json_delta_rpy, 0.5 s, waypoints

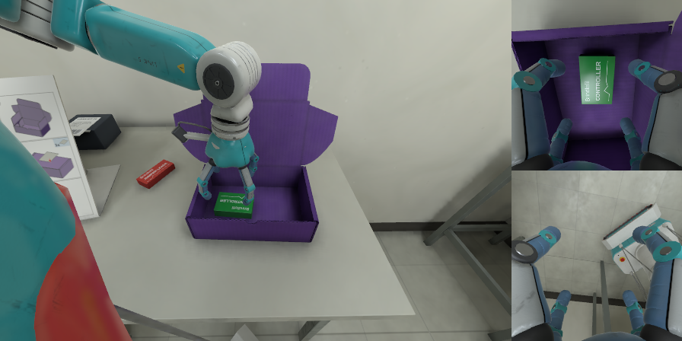R 106 -471 75, 0 0 -100, -13 99 0, 102, tips 0 -58 123, 57 0 123, 0 58 123, -57 0 123. L 315 286 90, -4 9 -100, 15 99 8, 94, tips 0 53 123, 52 0 123, 0 -55 123, -52 0 123. Base. Head 42 42. Camera 138 56 381, 55 50 -67, 67 -74 0

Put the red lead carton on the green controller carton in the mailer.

{"right": {"position": {"x": 0.0, "y": 0.2, "z": 0.0}, "thumb": {"thumb_x": 0.0, "thumb_y": 0.5, "thumb_z": -0.1}, "index": {"index_x": 0.6, "index_y": 0.0, "index_z": -0.1}, "middle": {"middle_x": 0.0, "middle_y": 0.4, "middle_z": 0.0}, "ring": {"ring_x": 0.2, "ring_y": 0.0, "ring_z": -0.1}}, "left": {"position": {"x": -56.7, "y": 87.3, "z": 16.8}, "rotation": {"roll": -4.7, "pitch": -3.3, "yaw": -8.4}, "grip": 0.66, "thumb": {"thumb_x": 0.0, "thumb_y": -3.6, "thumb_z": -0.1}, "index": {"index_x": -6.7, "index_y": 0.0, "index_z": 0.0}, "middle": {"middle_x": 0.0, "middle_y": 8.1, "middle_z": 0.0}, "ring": {"ring_x": 6.0, "ring_y": 0.0, "ring_z": 0.0}}, "base": {"forward": -0.4, "left": 0.0, "turn_left": 0.0}}
